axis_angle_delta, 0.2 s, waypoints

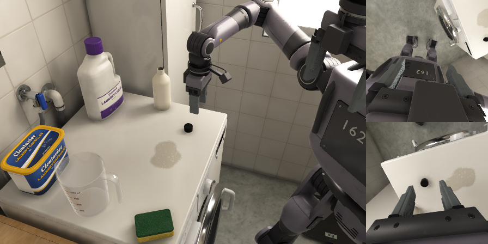R 320 -446 991, 0 0 -100, 76 65 0, 54. L 275 -46 1289, 0 0 -100, 0 -100 0, 94. Camera 701 241 1589, -33 -69 -65, -90 43 0

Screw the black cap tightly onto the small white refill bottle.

right position: 0.6 -1.8 -3.7; rotation: 0.00 0.00 -1.00 6.0
left position: 0.0 0.0 0.0
